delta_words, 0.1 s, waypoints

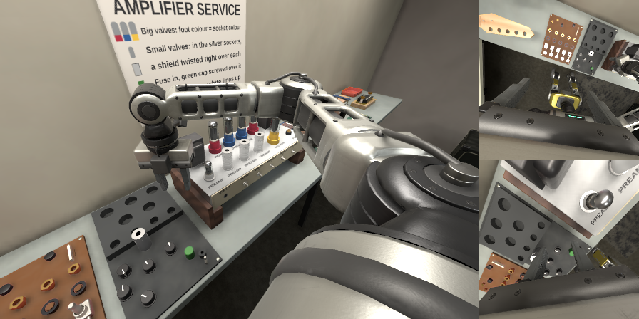R -160 334 326, 1 100 0, 100 -1 1, 47. L -351 -80 22, 0 100 0, 67 0 74, 110. Base. Head -48 38. Camera 498, 0 61 79, 100 0 0

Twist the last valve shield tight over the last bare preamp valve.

R left 24 down 14 near 18 ccw 9 tipleft 1 L right 0 B500500500 E503499
